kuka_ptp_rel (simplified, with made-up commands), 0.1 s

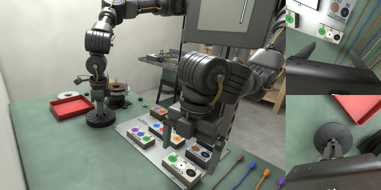R joints 85 21 -120 66 -58 8 1, 604 -262 897, 0 0 -100, -67 -74 0, 10. L joints 43 -9 0 67 -20 -111 24, 641 153 959, 0 0 -100, 0 100 0, 110. Torso joints 862. Base. Camera 956 278 1253, -69 -60 -40, -67 74 3

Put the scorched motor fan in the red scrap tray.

R: PTP_REL {A1 1.68, A2 1.93, A3 0.73, A4 3.89, A5 -1.30, A6 -0.77, A7 1.21}
R: GRIP(13.2)
